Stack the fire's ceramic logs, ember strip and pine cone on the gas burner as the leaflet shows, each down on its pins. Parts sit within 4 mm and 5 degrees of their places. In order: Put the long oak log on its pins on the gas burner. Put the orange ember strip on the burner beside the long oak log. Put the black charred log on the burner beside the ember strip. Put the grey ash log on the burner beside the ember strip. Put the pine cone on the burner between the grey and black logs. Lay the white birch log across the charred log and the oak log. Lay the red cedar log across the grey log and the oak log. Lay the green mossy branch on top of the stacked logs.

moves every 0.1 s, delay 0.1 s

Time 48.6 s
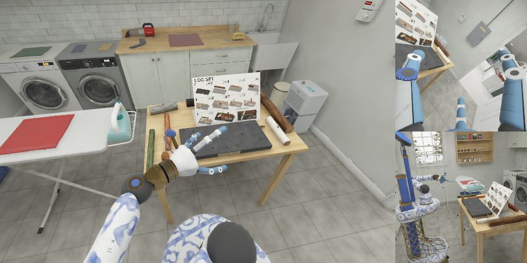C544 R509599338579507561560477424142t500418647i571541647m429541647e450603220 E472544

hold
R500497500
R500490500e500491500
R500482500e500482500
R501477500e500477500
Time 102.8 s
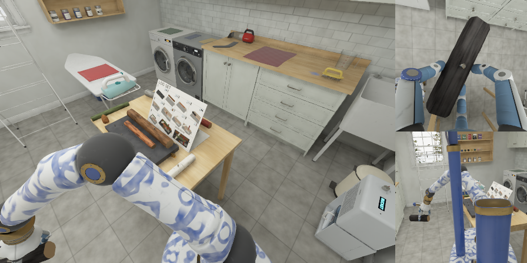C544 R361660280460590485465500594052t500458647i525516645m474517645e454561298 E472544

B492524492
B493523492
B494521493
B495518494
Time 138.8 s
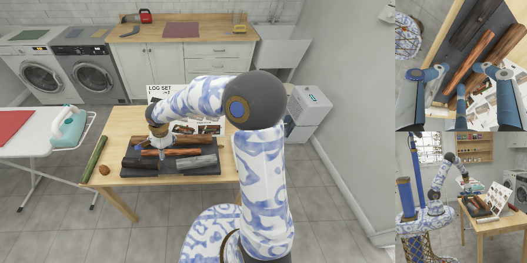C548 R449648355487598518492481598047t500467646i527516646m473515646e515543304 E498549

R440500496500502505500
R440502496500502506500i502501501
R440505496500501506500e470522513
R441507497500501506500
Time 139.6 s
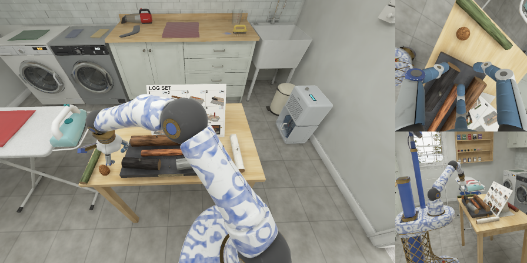C548 R399654352476596517498482598053t500465647i530518647m470517646e485565313 E498549

R453525498500501505500
R463528499500501505500
R478525500
R490520500501500502500
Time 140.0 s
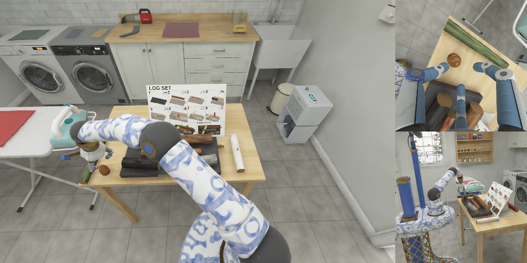C548 R383665351472595516501484599053t500465647i530518647m470517646e473581313 E498549

R497511501
hold
hold
hold
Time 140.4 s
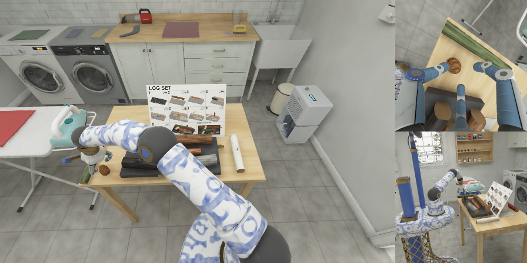C548 R382667352471594517501483599053t500465647i530518647m470517646e472582313 E498549

R500506500
R500513499500499501500
R500520499
R500524500
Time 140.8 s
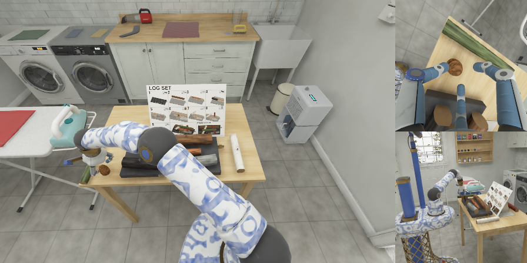C548 R382673351470594516500483599053t500465647i530518647m470517646e471584314 E498549

R500525500499500500500
R500522500t500503500i497498500m502499500
R501518500t500508500i492495500m507496500
R500513500t500512500i489493500m510495500
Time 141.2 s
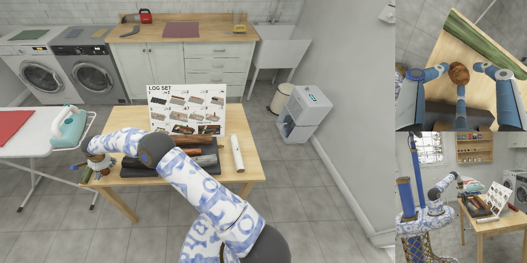C548 R382683351470594516500484599048t500468647i527516647m472516646e470590314 E498549

R500506500t500512500i489493500m510495500
Rt500502499i498499499m501500499
Rt500503498i493496496m506496497
R500501500t500507496i487493493m511492494
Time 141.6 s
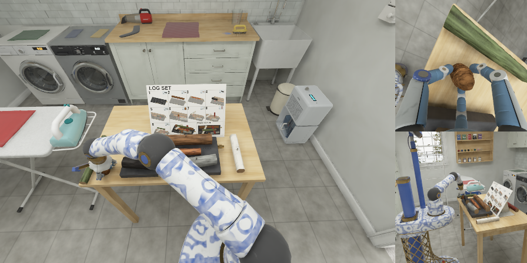C548 R382684351470594516500484599039t500473647i523513647m475515647e469591314 E498549

Rt500510496i486492493m514491494
hold
hold
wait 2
R500487500e504493501
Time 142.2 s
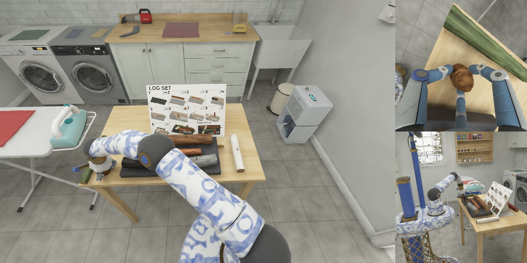C548 R382684351470594516500484599036t500474646i522513646m476513646e469591314 E498549

R500475500e508486501
R501470500
R500473500
R500484500
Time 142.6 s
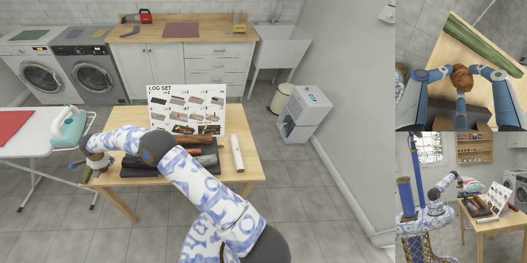C548 R382673351469594516500484599036t500474646i522513646m476513646e472585314 E498549

R500494500
hold
hold
hold
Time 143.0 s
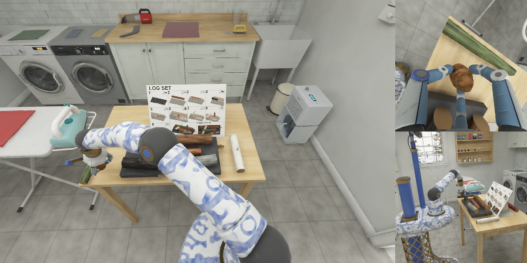C548 R382672351470594516500484599036t500474646i522513646m476513646e472585314 E498549

hold
R502493500500499500500i488494495
R505484500500498500500
R514476500500496500500
R523471501500495499500
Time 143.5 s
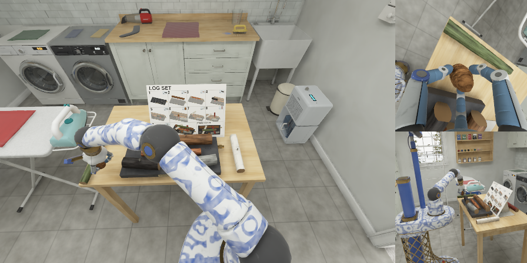C548 R385666351469594515497483599036t500474646i522513646m476513646e476579315 E498549

R535471501500494499500
R544473501499492499500
R550477501499491499500
R553481501499491499500
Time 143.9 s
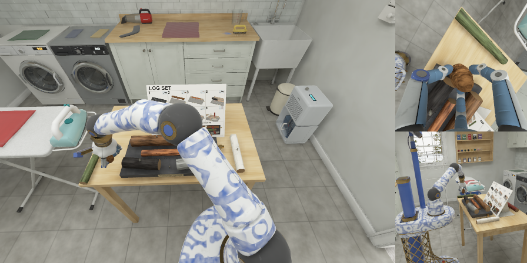C548 R405653351468594511484483597036t500474646i522513646m476513646e491563316 E498549

R555485501499491498500e547475505
R556489501499490498500
R556493501498490499500
R556496501498490499500
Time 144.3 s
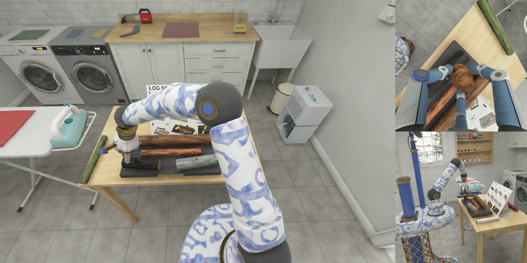C548 R426649351468595507472484595036t500474646i522513646m476513646e512553317 E498549

R557501502499491499500
R557507502499491499500
R553515501499491500500
R549522501499491500500
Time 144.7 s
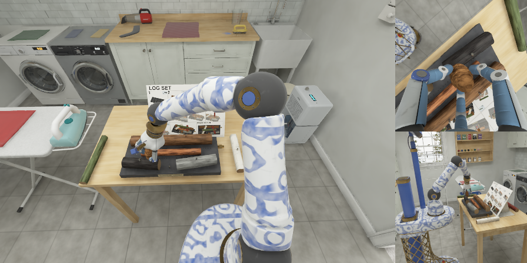C548 R450653352468595502459485590036t500474646i522513646m476513646e529549316 E498549

R537529501499493500500
R523532500499495499500e514515516
R511527500500496499500e505514515
R504519500m514494494
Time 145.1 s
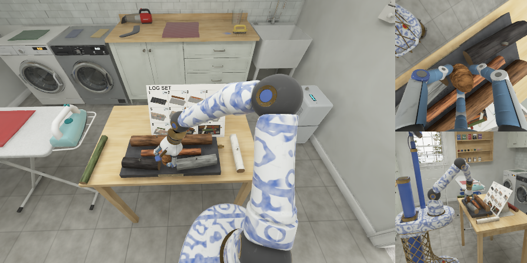C548 R462665352468595498451485586036t500474646i522513646m476513646e537554321 E498549

R501510500
hold
hold
hold
R501503499
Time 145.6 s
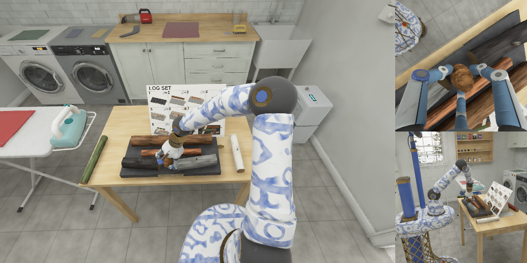C548 R462668352468595498451485586036t500474646i522513646m476513646e536555323 E498549

R502506498499499499500
R501507498
R500507499
R500507499499500500500
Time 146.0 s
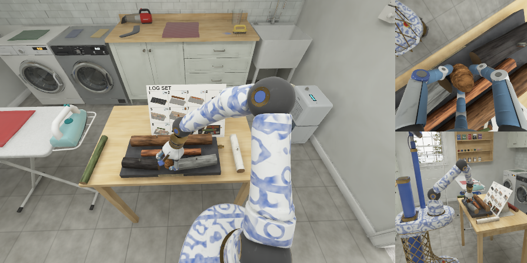C548 R462670351469595497450486586036t500474646i522513646m476513646e535557324 E498549

R500507500
R500508500
R500508500
R501507500
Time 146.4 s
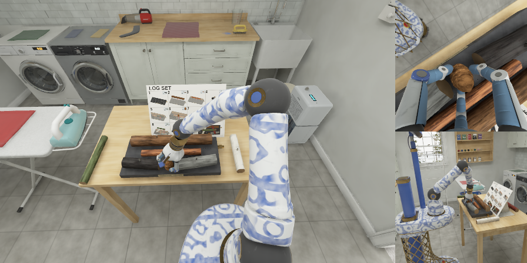C548 R462674351469595496450487586036t500474646i522513646m476513646e535559326 E498549

R500506500
hold
Rm511493496
hold
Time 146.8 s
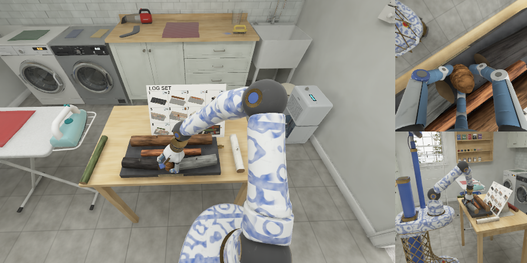C548 R462676351469595496450487586035t500475646i522513646m478514645e534560327 E498549

hold
R500502500t500505498i494497498m506496498
Rt500500499i500500501m501500500
Rt500499500i501500500m499500500
Rt500498500i501501500m499501500
Rt500498500i501501499m498501500
hold
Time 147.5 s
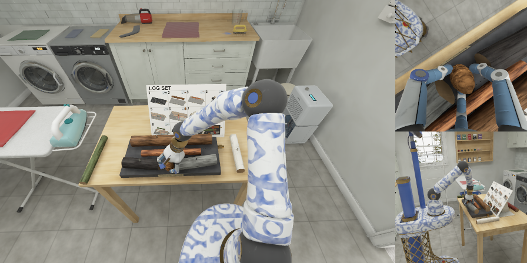C548 R462676351469595496450487586039t500472646i524513646m476515645e534560327 E498549

Ri502501500
hold
Ri502502500
Ri503502500
hold
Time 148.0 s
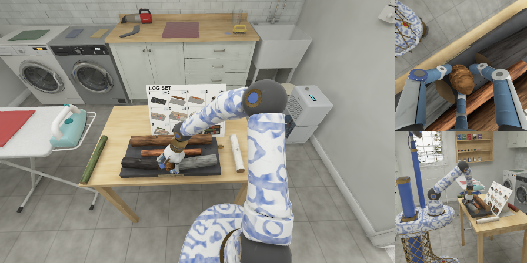C548 R462676351468595496450487586040t500472646i523513645m476515645e534560327 E498549

Ri503502501
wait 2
R499498500i503502501
R499492500
R500484500i503503501m500499500
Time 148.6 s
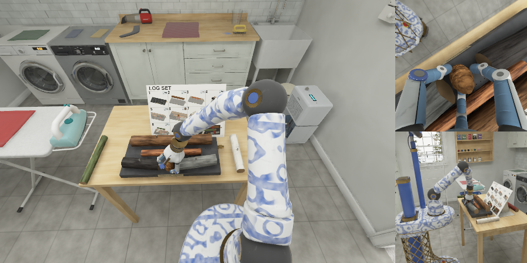C548 R462675351469595496450487586041t500471646i524513646m476515645e534559326 E498549

R500475500m501499500
R501469501t500497500i505504500m499500500
R505468502502497499500t500490501i508504500m492504501
R513470503504494499500t500487501i510505500m488506501
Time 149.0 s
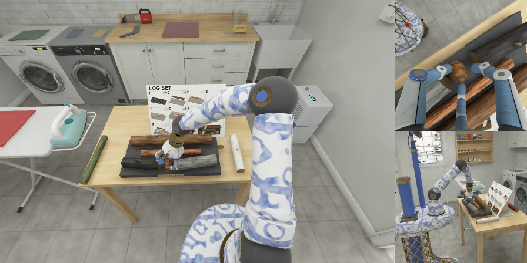C548 R463664351469595496450487585045t500470646i528517647m475515645e538553320 E498549

R528474508506490499500t500489501
R541479513508487498500m493504501
R550485516509485497500e534494483
R553491516509483496500
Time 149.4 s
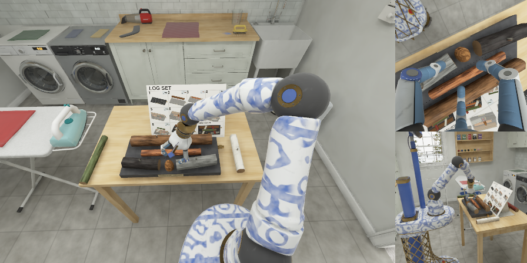C548 R480653356472596503434479572069t500457647i537521647m463521647e550548312 E498549

R555495517510482495500
R555498517511482495500
R555501516510482495500
R555504516510482494500
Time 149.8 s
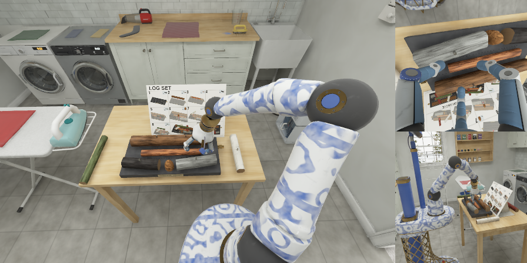C548 R501652363476597509417474550069t500457647i537521647m463522647e563548305 E498549

R555507517510481493500e528509490
R554509517510482493500e529512492
R554513516509483493500
R551516515508484493500
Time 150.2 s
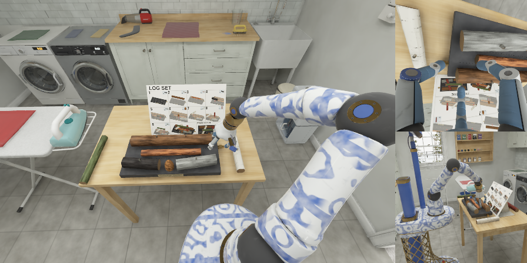C548 R525655370481597517405477521069t500457647i537521647m463522647e576553300 E498549

R544519514507486493500
R535522511506489494500
R522521507504492496500
R510517503503495497500
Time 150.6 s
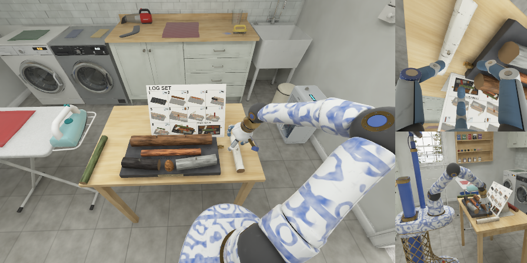C548 R543664376485596523401484500069t500457647i537521647m463522647e584560301 E498549

R503510501
hold
hold
hold
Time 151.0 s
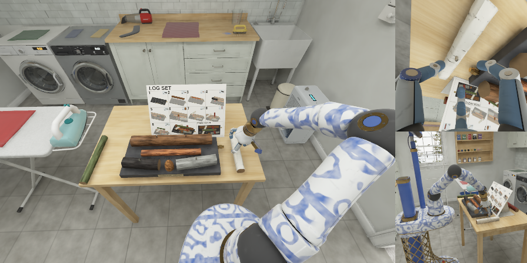C548 R544667376486596524401486496069t500457647i537521647m463522647e583560302 E498549

R501506499
R502514498499499499500
R501522499
R500526499e501512513
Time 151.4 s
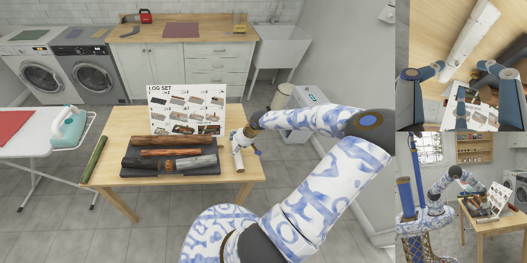C548 R545673376486596523401487496069t500457647i537521647m463522647e583562305 E498549

R500526499e500512513
R500524499t500503500i497499500m503498500e498511513
R500518500t500509500i493496500m507495500e498508510
R500513500500500499500t500512500i490494500m511494500e498506507
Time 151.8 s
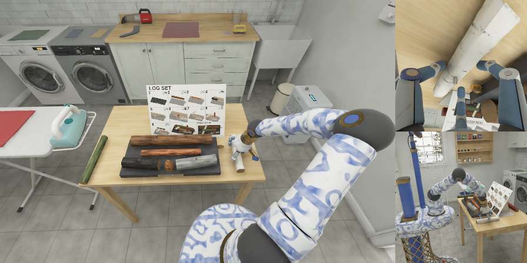C548 R545683375486596523401487496064t500460647i534520647m465520647e583567309 E498549

R500507499t500513500i490494500m511494500e498503504
Rt500502499i499499499m502499499e499500502
R500500500t500506497i495496497m505494497
Rt500511495i489491495m511489494
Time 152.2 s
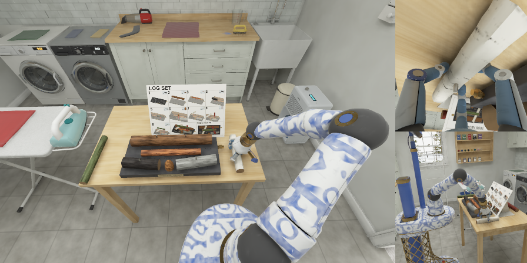C548 R545686375487596523401488496052t500465647i528517646m472518647e583568311 E498549

Rt500515495i485489494m515488493
Rt500515495i488491495m513489494
Rt500518494i491491496m510489496
Rt500517495i494490497m506488497
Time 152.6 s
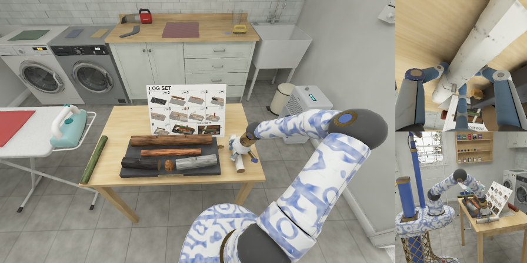C548 R545686375487596523401488496042t500465646i521515644m479516644e583568311 E498549

Ri495490497m505487497
hold
Ri496489497m504486497
hold
R500498500
R500487500i497489497
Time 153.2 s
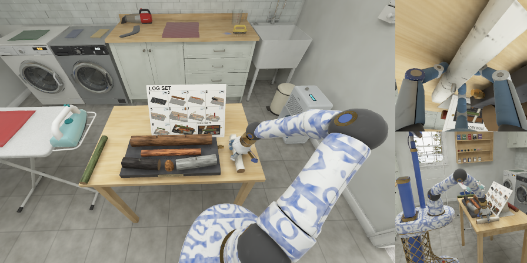C548 R545685375487596523401488496043t500464647i521515644m478515645e583568311 E498549

R500476500m503486496
R500471500
R500472500i499489497
R500483500i499489498m502486497
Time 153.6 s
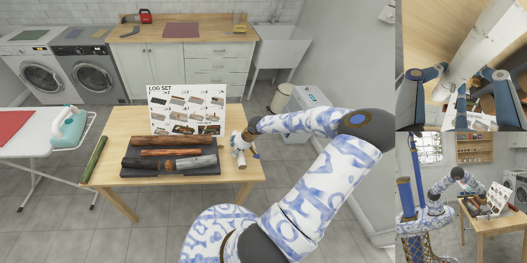C548 R545674375487596523401488496043t500464647i521514644m478515645e583563305 E498549

R500494500
hold
Rt500519494i500488498m502487497
hold
hold
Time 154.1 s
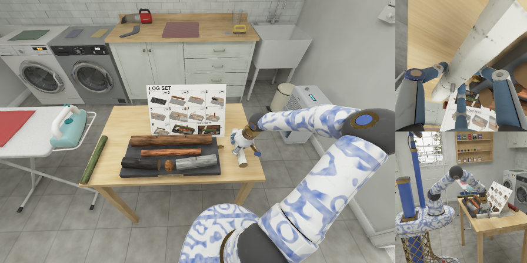C548 R545673375487596523401488496043t500464647i522513645m477514645e583562304 E498549

hold
R500500500
hold
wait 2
R497491499
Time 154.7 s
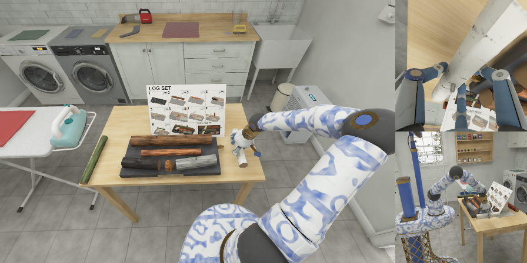C548 R545673375487596523401488496043t500464647i522513645m477514645e583562304 E498549

R493482499500501500500
R482475499500503500500
R469473499500504499500
R456473498500505499500
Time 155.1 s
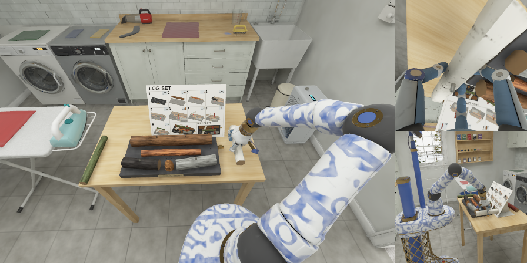C548 R535662375489597524401489501043t500463647i522513645m477514645e577555303 E498549

R447476498500505499500e467483506
R443480498500506499500
R442483497499506499500
R440486497499506500500
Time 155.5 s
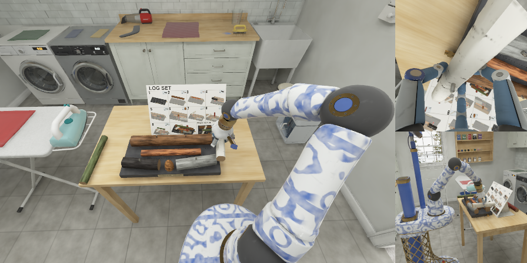C548 R510654374493597524401491510043t500463647i522513645m477514645e561548307 E498549

R440488497500506500500
R441490497500506499500
R440492497500506499500e462504517
R440494497501507499500e463508518
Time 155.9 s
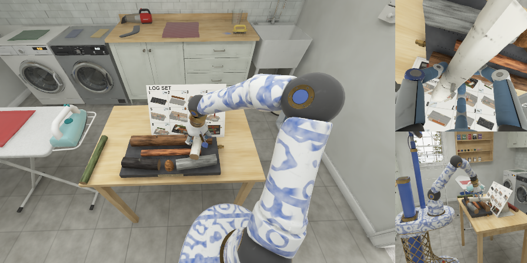C548 R487650373497597524402492518043t500463647i522513645m477514645e544548314 E498549

R440495497501507499500
R439496497501506500500
R440499497501506500500
R441501497501506499500
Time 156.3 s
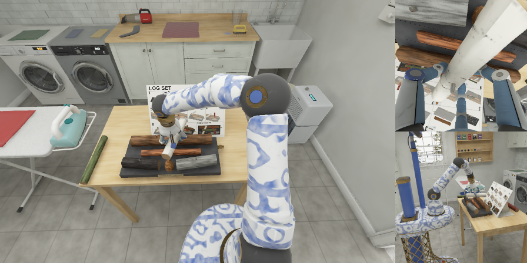C548 R461649372501597526404493528043t500463647i522513645m477514645e525554321 E498549

R441503497501505499500
R447506497501505500500e458525510
R456509497501504500500
R470511498501502500500
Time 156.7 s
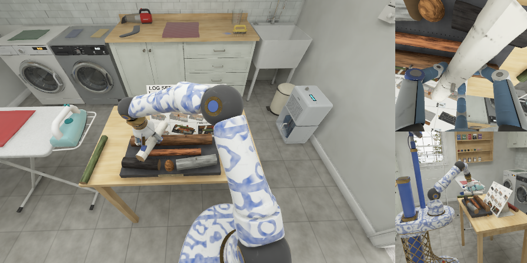C548 R438652372504596526407495536043t500463647i522513645m477514645e506564325 E498549

R482511498501501500500
R493506499
R499502500
hold
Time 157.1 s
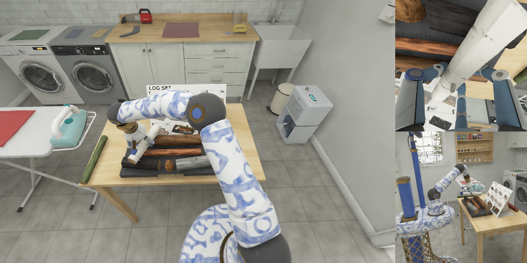C548 R433655371505596527407494537043t500463647i522513645m477514645e501568326 E498549

hold
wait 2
R500498500
hold
hold
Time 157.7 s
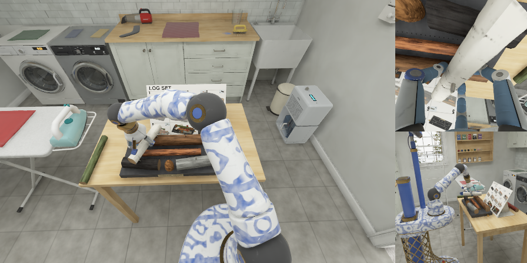C548 R433655371505596527407494536043t500463647i522513645m477514645e501567326 E498549

R501499500
hold
hold
R501502499499501500500
R502505499
